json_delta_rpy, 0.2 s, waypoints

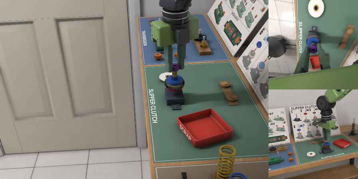R 950 115 95, 0 0 -100, 100 -7 0, 24. Camera 512 -548 534, 36 77 -53, 89 -46 -6

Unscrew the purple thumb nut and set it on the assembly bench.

{"arm": {"position": {"x": -1.1, "y": 0.1, "z": 0.0}, "rotation": {"roll": 0.0, "pitch": 0.0, "yaw": 20.4}, "grip": 0.11}}
